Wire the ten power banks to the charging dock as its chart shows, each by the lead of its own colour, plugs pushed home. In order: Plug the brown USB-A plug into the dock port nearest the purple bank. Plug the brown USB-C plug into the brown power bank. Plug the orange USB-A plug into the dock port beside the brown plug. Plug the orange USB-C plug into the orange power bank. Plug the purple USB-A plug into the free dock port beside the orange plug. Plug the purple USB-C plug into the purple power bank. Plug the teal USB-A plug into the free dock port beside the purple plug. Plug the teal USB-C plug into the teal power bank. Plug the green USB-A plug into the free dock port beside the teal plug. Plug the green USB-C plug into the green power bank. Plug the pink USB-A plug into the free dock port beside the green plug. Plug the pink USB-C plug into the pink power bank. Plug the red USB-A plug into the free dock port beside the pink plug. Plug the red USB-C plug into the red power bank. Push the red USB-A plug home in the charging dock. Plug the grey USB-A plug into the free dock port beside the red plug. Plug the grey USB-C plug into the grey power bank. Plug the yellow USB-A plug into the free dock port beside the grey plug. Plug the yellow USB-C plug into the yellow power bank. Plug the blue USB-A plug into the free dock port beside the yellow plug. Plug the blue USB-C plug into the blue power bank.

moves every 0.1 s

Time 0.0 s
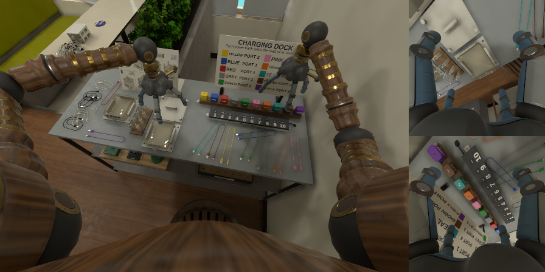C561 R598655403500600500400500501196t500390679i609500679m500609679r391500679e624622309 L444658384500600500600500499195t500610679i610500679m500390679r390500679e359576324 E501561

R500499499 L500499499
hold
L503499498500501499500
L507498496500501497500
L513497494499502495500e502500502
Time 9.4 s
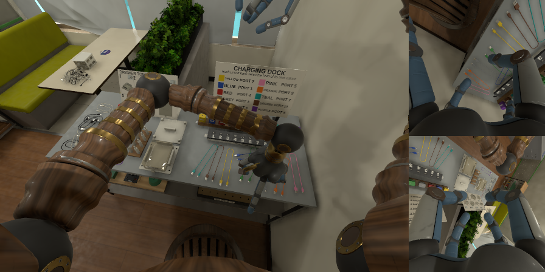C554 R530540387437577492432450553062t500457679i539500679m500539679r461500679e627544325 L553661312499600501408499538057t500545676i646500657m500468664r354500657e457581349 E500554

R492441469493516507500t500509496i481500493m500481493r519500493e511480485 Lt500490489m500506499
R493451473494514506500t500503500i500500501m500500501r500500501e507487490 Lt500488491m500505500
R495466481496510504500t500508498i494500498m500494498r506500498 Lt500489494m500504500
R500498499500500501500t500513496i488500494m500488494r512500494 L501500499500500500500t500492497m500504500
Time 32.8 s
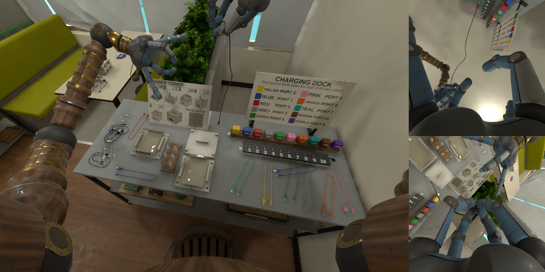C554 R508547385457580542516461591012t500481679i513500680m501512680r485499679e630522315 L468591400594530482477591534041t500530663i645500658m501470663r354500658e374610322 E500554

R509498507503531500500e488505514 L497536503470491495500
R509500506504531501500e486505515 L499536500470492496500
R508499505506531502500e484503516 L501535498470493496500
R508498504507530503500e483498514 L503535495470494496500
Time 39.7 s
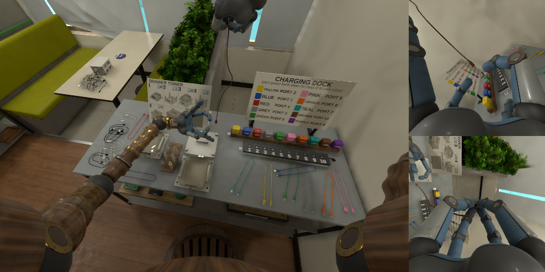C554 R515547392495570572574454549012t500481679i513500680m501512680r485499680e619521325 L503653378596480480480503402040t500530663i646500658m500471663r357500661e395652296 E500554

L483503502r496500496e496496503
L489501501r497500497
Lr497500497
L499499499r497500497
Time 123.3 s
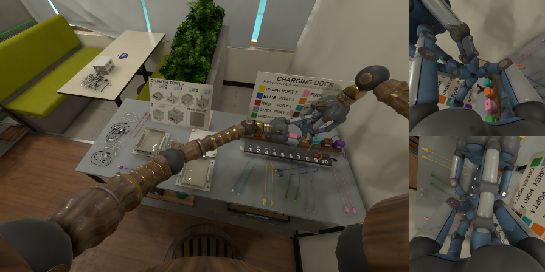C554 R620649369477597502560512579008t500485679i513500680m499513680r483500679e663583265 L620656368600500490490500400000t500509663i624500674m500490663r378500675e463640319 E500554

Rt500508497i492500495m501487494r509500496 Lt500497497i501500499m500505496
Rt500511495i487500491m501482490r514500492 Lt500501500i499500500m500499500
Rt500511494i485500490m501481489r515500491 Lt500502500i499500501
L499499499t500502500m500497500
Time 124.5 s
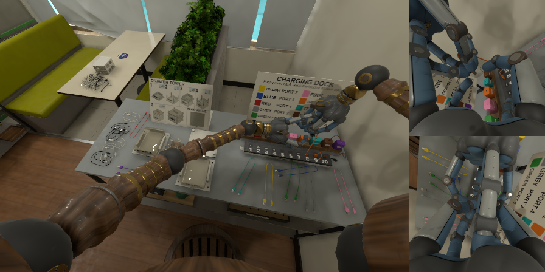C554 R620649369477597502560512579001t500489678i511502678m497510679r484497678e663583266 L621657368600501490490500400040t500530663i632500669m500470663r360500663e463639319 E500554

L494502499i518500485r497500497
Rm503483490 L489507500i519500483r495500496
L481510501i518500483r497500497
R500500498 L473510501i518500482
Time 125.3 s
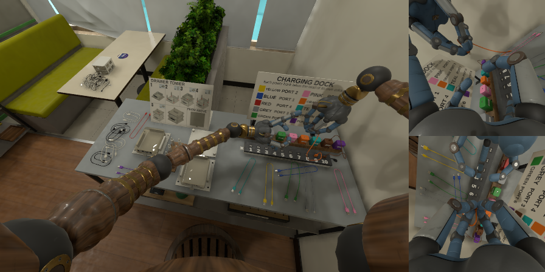C554 R623650369477597504560511580001t500489678i511502678m497510679r484497678e664584264 L603664370600500491491500400040t500529663i651500653m500470663r354500658e450647315 E500554

R527516508513497497500 L498512498
R532525514519495495500e499524473 L500504498
R534531520521493491500t500507496i489498494m503486492r512503494e497525479
R534532525517491489500t500508495i488498493m503484491r513503493e495522493
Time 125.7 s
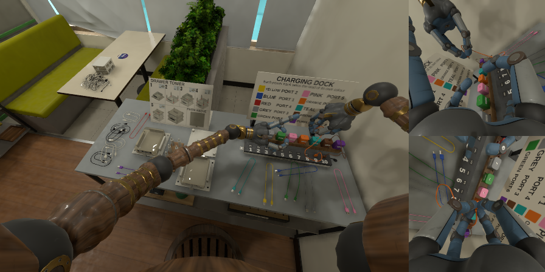C554 R637661376484595525554487583001t500489678i511502678m497510679r484497678e663592254 L603668370600500490490500400040t500529663i646500657m500470663r354500658e450647315 E500554

R529528529506489488500t500509495i486498492m503483490r514503492
R525522531494488487500
R516515527485489488500t500509495
R508510520480491491500
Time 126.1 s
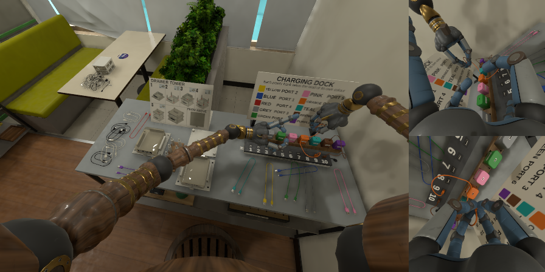C554 R649671388495598518536485592001t500489678i510502678m497509679r485497678e660591271 L602668371600500491491500400040t500529663i646500657m500470663r354500658e450647315 E500554

R502511512484494494500
R500516506490496496500e484498540
R499523501495498497500t500507496i489498494m503485492r512503494e488505524
R499525499t500508495i488498492m503484490r514503492
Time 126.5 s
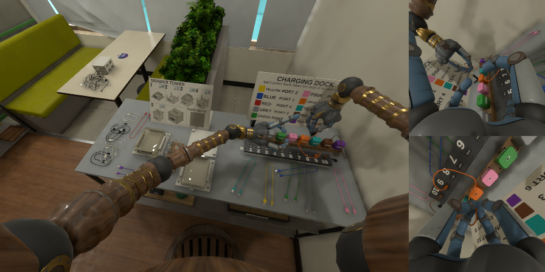C554 R650680391499600500529500596001t500489678i510502678m497509679r485497678e655589287 L603668370600500490490500400040t500529663i646500657m500470663r354500658e450647314 E500554

R499520499t500509495i487498492m503483490
R499512499t500508495i489498493m503485491r512503493
R498505499t500506497i491498495m503488493r510503495
hold
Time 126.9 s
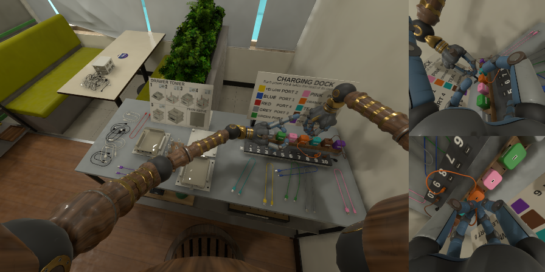C554 R650686391500600500529500596001t500489678i510502678m497509679r485497678e653592288 L603668370600500490490500400040t500529663i646500657m500470663r354500658e450647314 E500554

hold
hold
hold
hold
hold
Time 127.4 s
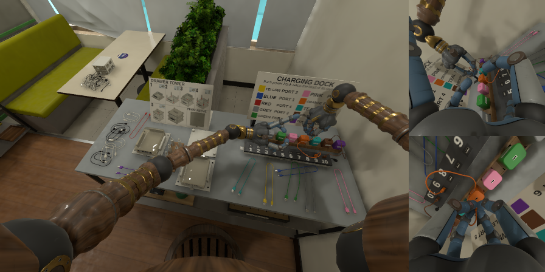C554 R650686391500600500529500596001t500489679i511501678m497509679r484497678e653592288 L603668370600500490490500400040t500529663i646500657m500470663r354500658e450647314 E500554

R499505497506496501500
R498511496513492503500
R499513494515494505500
R501511494513499506500t500508495i489499493m503485491r512503493e504520470
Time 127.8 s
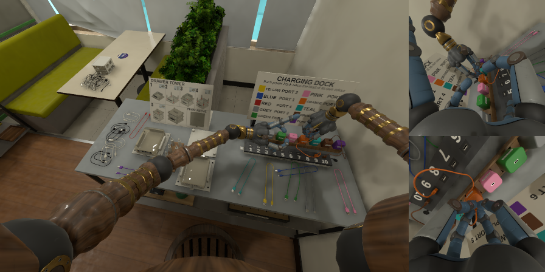C554 R650690391496599514522487597001t500489679i511501678m497509679r484497678e656598278 L603668370600500490490500400040t500529663i646500657m500470663r354500658e450647314 E500554

R500509496508500504500t500507496i490499494m503487492r511503494
R499505498t500508495i489498493m503485491r512503493
R499502499501500500500t500506497i491498495m503488493r510503495
R501500498
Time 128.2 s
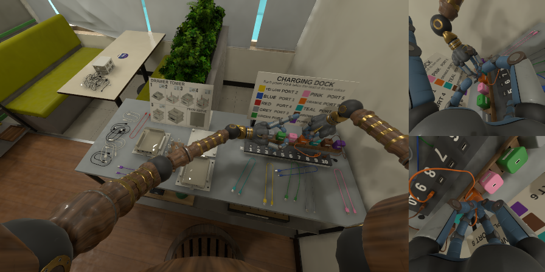C554 R650693390492597521523481596001t500489678i510502678m497509679r485497678e656602272 L603668370600500490490500400040t500529663i646500657m500470663r354500658e450647314 E500554

R501500497499500499500
R500500497497500498500t500508496i489498494m503486492r512503494
R499500500494500497500t500507496i490498494m503487492r511503494
R498501503491499496500t500508495i489498493m503485491r512503493
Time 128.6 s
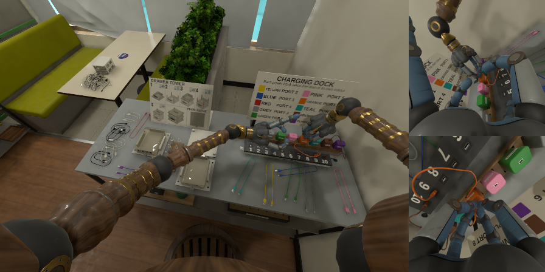C554 R650694390495599515522486597001t500489678i510502678m497510679r484497678e656600276 L603668370600500490490500400040t500529663i646500657m500470663r354500658e450647315 E500554

R496502504491499495500t500509494i487498492m503484490r514503492
R495502503491500494500m503483490r515503492
R496503501493500495500t500509495
R497504500496500496500
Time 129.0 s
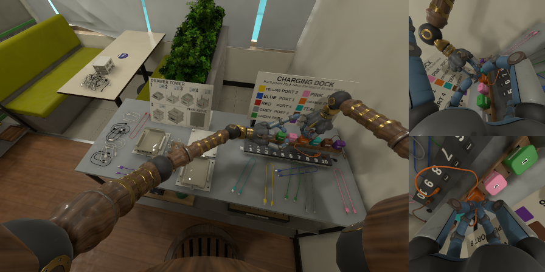C554 R650694391502600504521495598000t500489678i510502677m497509679r485497678e653597286 L603668370600500490490500400040t500529663i646500657m500470663r354500658e451647314 E500554

R498505499
hold
hold
hold
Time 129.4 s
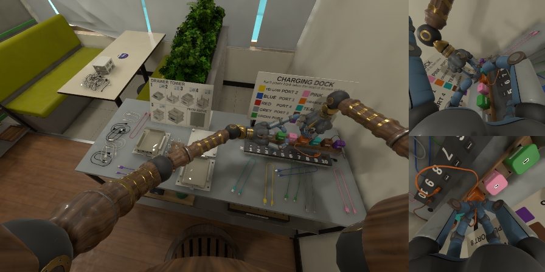C554 R650694392503600504521496598000t500489678i510502677m497509679r485497678e653596288 L603668370600500490490500400040t500529663i646500657m500470663r354500658e451647315 E500554

R497502499
R497499499
R498494498
R499488498500500501500e501492503
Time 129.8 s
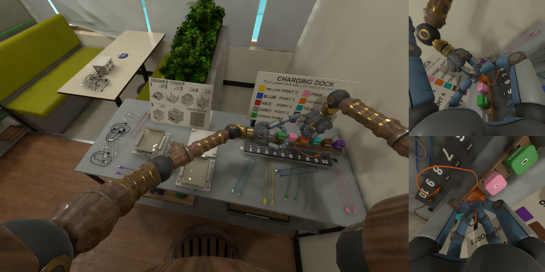C554 R650693391503600503521496598001t500489678i510502678m497509679r485497678e653596287 L603668370600500490490500400040t500529663i646500657m500470663r354500658e451647314 E500554

R499484499t500508496i489498494m503485492r512503494e501491504
R498485499t500506497i491498495m503488493r510503495
R497492498
hold
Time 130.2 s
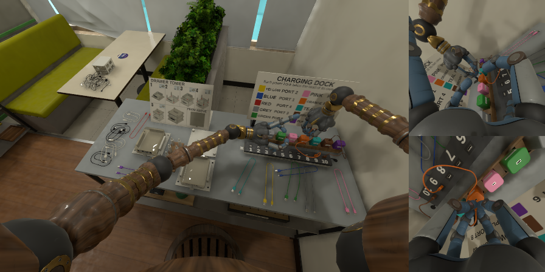C554 R649688391503600504521496598001t500489678i510502678m497509679r485497679e654593286 L603668370600500490490500400040t500529663i646500657m500470663r354500658e450647314 E500554

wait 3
R499498499
hold
hold
R500501498504498501500
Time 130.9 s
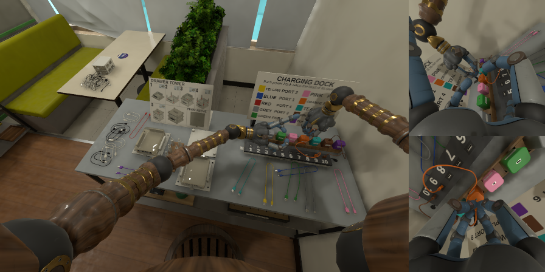C554 R649688391502600503521496598001t500489678i510502678m498509679r485497679e654593286 L603668370600500490490500400040t500529663i646500657m500470663r354500658e450647314 E500554

R501504497508497503500
R502509494511498505500t500507496m502487492r511503494
R501511494512500505500
R500509496508501504500
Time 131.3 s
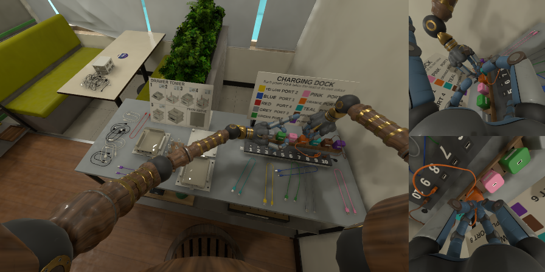C554 R650692390496598518519483597001t500489678i510502678m497509679r485497678e656599275 L603668370600500490490500400040t500529663i646500657m500470663r354500658e450647314 E500554

R499505498
R499502499
R500500498
R500500497499500499500i489498494m503486492
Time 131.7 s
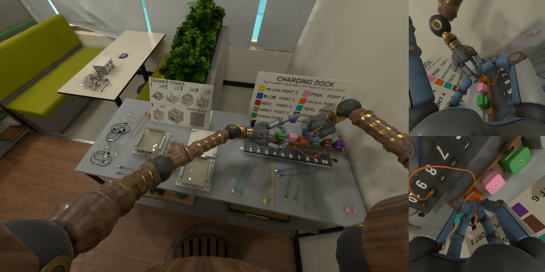C554 R650693390495598520520481596001t500489678i510502678m497509679r485497678e656601273 L603668370600500490490500400040t500529663i646500657m500470663r354500658e451647314 E500554

R500500498498500498500t500508495i488498493m503484491r513503493
R499500500494499496500t500509495i486498492m503483490r514503492
R498500502491499495500
R497501504490500495500
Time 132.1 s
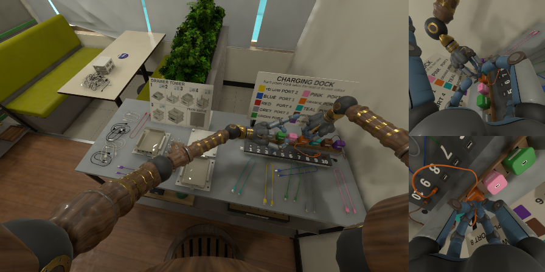C554 R650694390499599513518488598001t500489678i510502678m497509679r485497678e655599280 L603668370600500490490500400040t500529663i646500657m500470663r354500658e450647315 E500554

R497502503491500494500e489491532
R497503502494500495500
R497504500496500497500
R498504499498500498500
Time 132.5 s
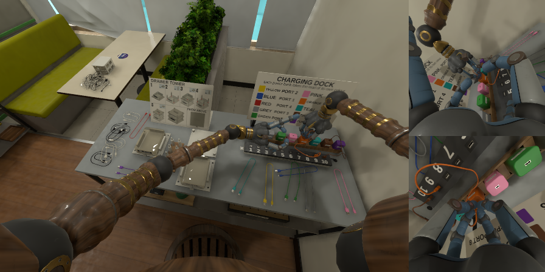C554 R650694391505600503517496598000t500489678i510502678m497509679r485497678e653596288 L603668370600500490490500400040t500529663i646500657m500470663r354500658e451647314 E500554

hold
hold
hold
R499503499500500501500
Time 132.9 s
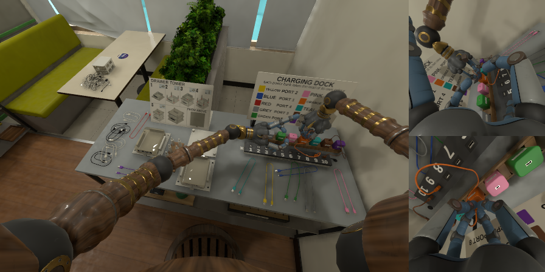C554 R650694392506600502517497598000t500489678i510502678m497509679r485497678e652596289 L603668370600500490490500400040t500529663i646500657m500470663r354500658e451647315 E500554

R499505498
R499506498
R499507498
R499508499
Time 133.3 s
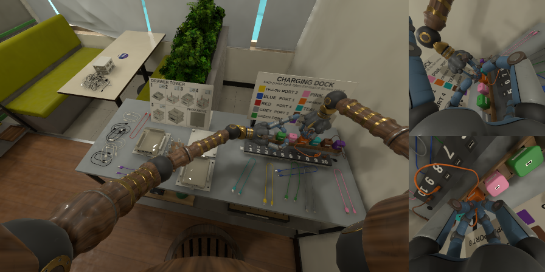C554 R650695392505600502517497598000t500489678i510502678m497509679r485497678e652596289 L603668370600500490490500400040t500529663i646500657m500470663r354500658e451647315 E500554

R499508499
hold
R499502498
R499500498
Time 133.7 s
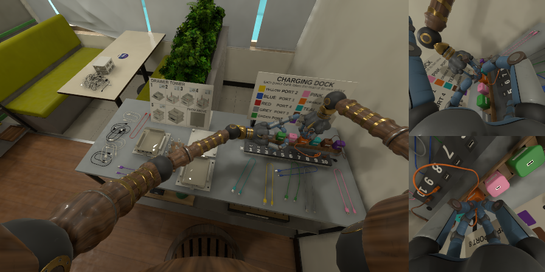C554 R650696392505600502517497598000t500489678i510502678m497509679r485497678e652597289 L603668370600500490490500400040t500529663i646500657m500470663r354500658e451647315 E500554

R499499498
hold
hold
R498499499i487498492 L491500496504501502500t500497500m500503500
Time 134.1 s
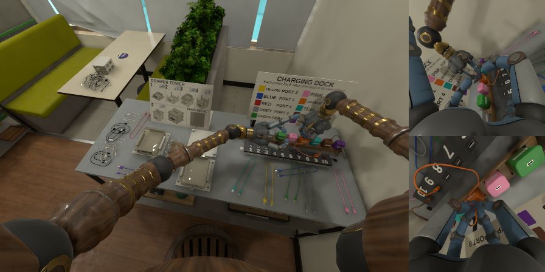C554 R650695391505600502517497598001t500489678i510502678m497509679r485497678e652596289 L603668370600500490490500400040t500529663i646500657m500470663r354500658e451647314 E500554

Rt500500498i496498496m503494495r505503496 L482503493509502505500t500495500m500505500
R498498499t500482502i514498500m503514499r489503499 L469507490515504508500m500505500
R498497498t500479501i523498501m503524501r479503500 L460509486520507511500t500496500m500505500e459494510
R499491498t500477501i527499502m501529501r477503502 L453510484523509513500t500499499i499500501m500503498e454489513
